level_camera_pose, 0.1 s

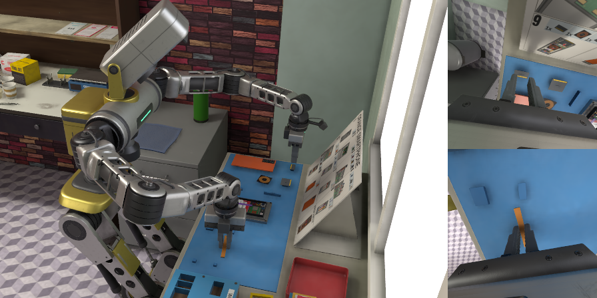R 22 982 1062, 0 100 0, 99 0 -13, 11. L 270 940 1466, 0 100 0, -25 0 -97, 23. Base. Camera 994, 1 53 85, 100 -2 0
R505746515500600500599500487011 L567735617500600500475500403023 B500500500

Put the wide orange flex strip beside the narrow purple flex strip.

R506742517500600500600500494008
